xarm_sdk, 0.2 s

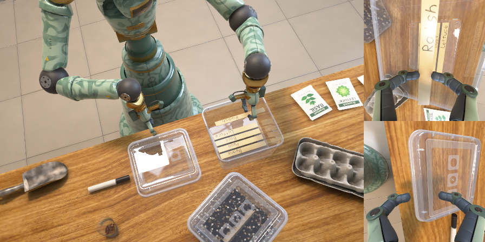R 390 -39 57, 36 19 -91, 93 0 37, 34, tips 0 -23 85, 0 22 85. L 475 232 131, 27 -18 -95, -96 0 -28, 14, tips 0 14 85, 0 -11 85. Camera 899 -19 1012, -47 7 -88, 29 95 -8
right.set_servo_cartesian([390.0, -38.6, 56.7, 158.1, -10.2, 94.3])
right.set_gripper_position(351)
right.move_thumb(0.0, -22.8, 84.6)
right.move_index(0.0, 22.4, 84.7)
left.set_servo_cartesian([474.8, 232.2, 131.2, -163.6, -9.7, -92.8])
left.set_gripper_position(140)
left.move_thumb(0.0, 13.8, 84.6)
left.move_index(0.0, -10.7, 84.7)

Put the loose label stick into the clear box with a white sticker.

right.set_servo_cartesian([390.0, -38.5, 56.7, 158.1, -10.2, 94.3])
right.set_gripper_position(348)
right.move_thumb(0.0, -23.5, 84.2)
right.move_index(0.0, 22.0, 85.4)
left.set_servo_cartesian([477.1, 232.1, 115.2, -165.2, -9.9, -92.5])
left.set_gripper_position(0)
left.move_thumb(0.0, 11.7, 83.4)
left.move_index(0.0, -6.9, 82.8)
